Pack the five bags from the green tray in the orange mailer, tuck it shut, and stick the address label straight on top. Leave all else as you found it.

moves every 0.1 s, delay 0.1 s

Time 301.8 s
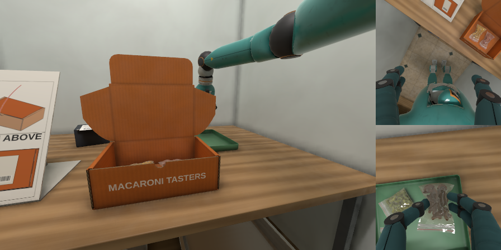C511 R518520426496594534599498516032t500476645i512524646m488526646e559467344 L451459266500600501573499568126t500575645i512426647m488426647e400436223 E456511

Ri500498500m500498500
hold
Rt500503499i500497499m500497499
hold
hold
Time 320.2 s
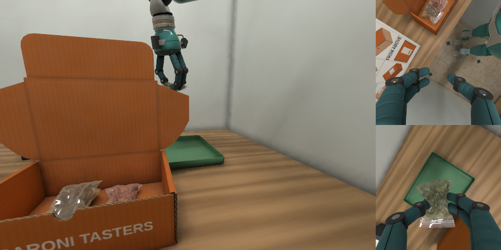C511 R489489370507597523577509437027t500479645i512522646m488524646e554434336 L409474247513598512569500427034t500526646i512475647m488475647e386445172 E456511

R523474458501491497500t500505499i500496499m500496499
R520478455500492497500
R517482453499492496500
R513487450498490496500i500496499m500497500
R509492447498489496500t500503499e505491493
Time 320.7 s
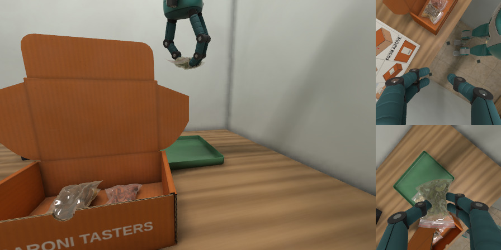C511 R500477346508596526587506451023t500481645i512520646m488522646e569430331 L409474247513598512569500427034t500526646i512475647m488475647e386445172 E456511

R505499446498489495500m500497500
R499505446497488495500t500504499
R492513449497487496500i500497499
R486520452497485496500
R479527459498484497500i500496499m500497499e463487499
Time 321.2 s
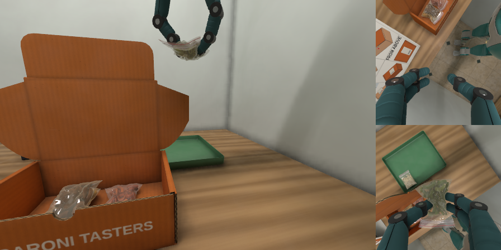C511 R499481315509596526597498475020t500483644i512518646m488520646e562424329 L409474247513598512569500427034t500526646i512475647m488475647e386445172 E456511

R473532467499484499500e458490500
R469536476499483500500e456498502
R467540485499483501500e456505503
R465541494500484502500t500503499
R465539500501484503500
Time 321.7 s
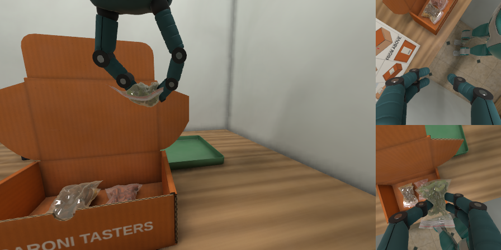C511 R482501303501596528600497506018t500483644i512517646m488519646e539423330 L409474247513598512569500427034t500526646i512475647m488475647e386445172 E456511

R468539505502486503500
R473538507502488503500
R482538508501492503500e482519505
R491537507
R496536506
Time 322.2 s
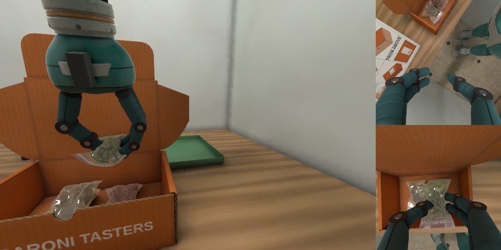C511 R470522307492595529597500524018t500483644i512517646m488519646e525434333 L409474247513598512569500427034t500526646i512475647m488475647e386445172 E456511

R498535507t500502500i500498500
R499532506t500501500i500499500m500500501
R499526505e492514503
R500516502m500499500
Ri500498500
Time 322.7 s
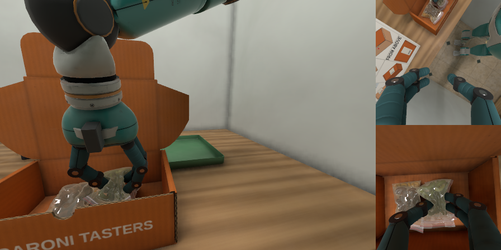C511 R469537309492595529597501523019t500483645i512517646m488520647e521442335 L409474247513598512569500427034t500526646i512475647m488475647e386445172 E456511

hold
hold
hold
hold
Rt500501500i500499500
Rt500495500i500505500m500504500
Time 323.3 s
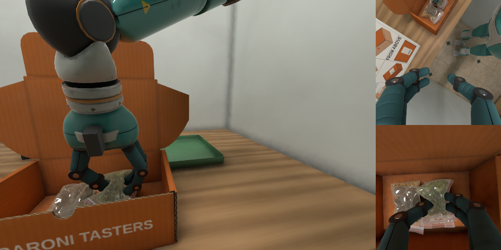C511 R469537309492595529597501523018t500483645i512517647m488520646e521443335 L409474247513598512569500427034t500526646i512475647m488475647e386445172 E456511

Rt500487501i500512501m500510501
Rt500484501i500515500m500513501
Rm500510500
Rt500493500
hold
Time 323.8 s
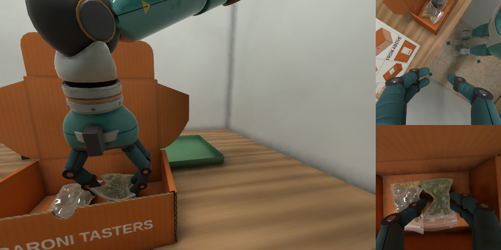C511 R469537309492595529597501523047t500468646i512531647m488531647e521443335 L409474247513598512569500427034t500526646i512475647m488475647e386445172 E456511

hold
R500494500
R500479499
R500463497
R501452496
